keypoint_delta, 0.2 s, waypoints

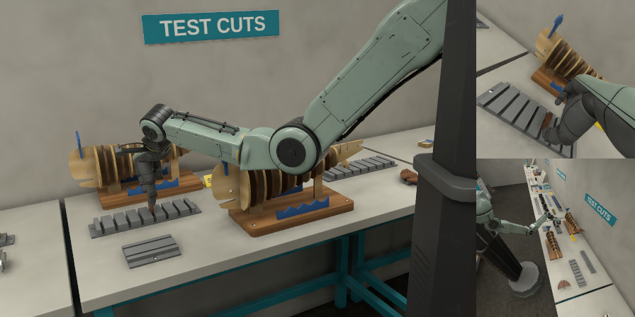R -269 428 1052, -3 100 6, -42 -7 90, 39, tips 20 16 148, 20 96 150, 8 53 89, -13 48 80. Base. Camera 1307, -2 31 95, 100 5 0

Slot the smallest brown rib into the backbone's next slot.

R500524501497500507505501492t500507500i500493500m500500499r500500500 B500500500
